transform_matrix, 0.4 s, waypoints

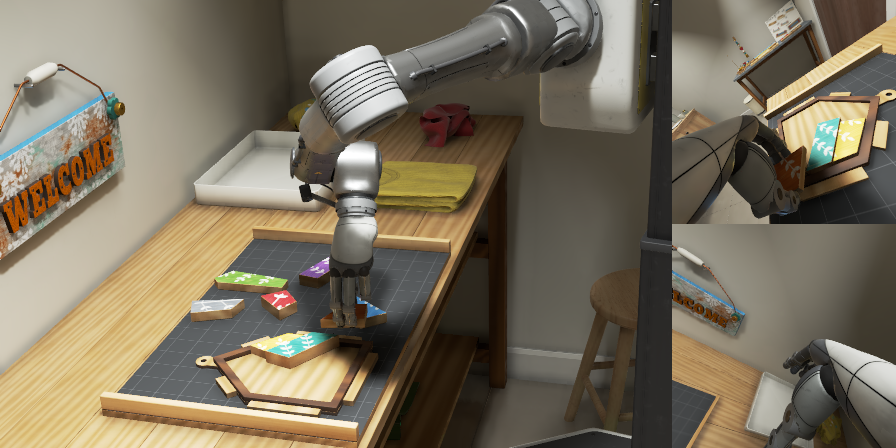R 587 61 500, 0 0 -100, 100 0 0, 104, tips 9 -10 133, 25 112 135, 7 113 135, -11 113 131. L 312 478 82, 0 -1 -100, 38 -93 1, 45, tips 13 -18 134, 26 -79 135, 7 -79 135, -11 -47 60. Camera -434 1804 890, 46 -80 -40, -88 -47 -6
right matrix: 0.000 1.000 -0.002 0.587 1.000 0.000 -0.002 0.061 -0.002 -0.002 -1.000 0.500; gripper: 0.104; thumb: 0.009 -0.010 0.133; index: 0.025 0.112 0.135; middle: 0.007 0.113 0.135; ring: -0.011 0.113 0.131
left matrix: 0.927 0.376 -0.003 0.312 0.376 -0.927 -0.014 0.478 -0.008 0.012 -1.000 0.082; gripper: 0.045; thumb: 0.013 -0.018 0.134; index: 0.026 -0.079 0.135; middle: 0.007 -0.079 0.135; ring: -0.011 -0.047 0.060

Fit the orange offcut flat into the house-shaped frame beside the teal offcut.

right matrix: 0.000 1.000 -0.001 0.587 1.000 0.000 -0.002 0.061 -0.002 -0.001 -1.000 0.500
left matrix: 0.980 0.200 -0.004 0.311 0.200 -0.980 -0.006 0.513 -0.005 0.005 -1.000 0.066; gripper: 0.031; thumb: 0.014 -0.031 0.132; index: 0.025 -0.074 0.134; middle: 0.007 -0.072 0.133; ring: -0.011 -0.045 0.062
